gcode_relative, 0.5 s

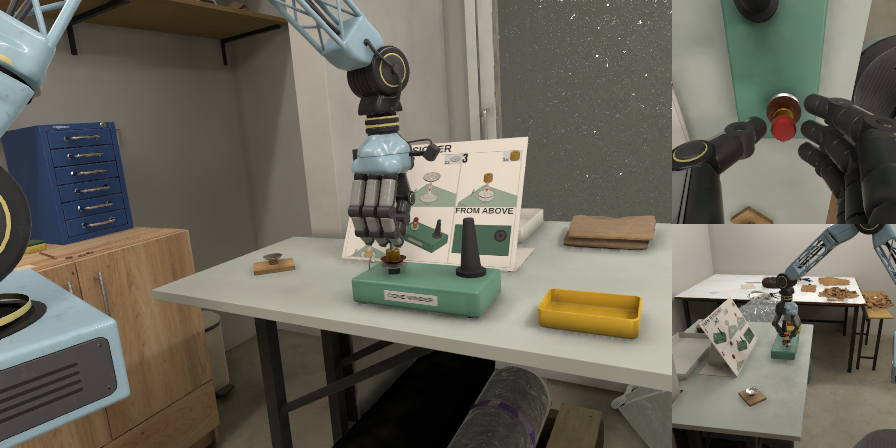R 700 0 132, 1 0 -100, -98 -17 -1, 37, tips 0 -31 176, 30 29 178, 0 29 179, -30 28 178. Camera 43 -577 321, 66 73 -19, 72 -68 -10

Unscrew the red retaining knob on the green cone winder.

G91 G1 X0.0 Y0.0 Z0.0 A0.0 B0.0 C2.7 S21.6
M100 (thumb) 0.0 7.5 0.1
M100 (index) 0.0 -8.2 0.1
M100 (middle) 0.0 -8.7 -0.7
M100 (ring) 0.0 -8.1 0.0
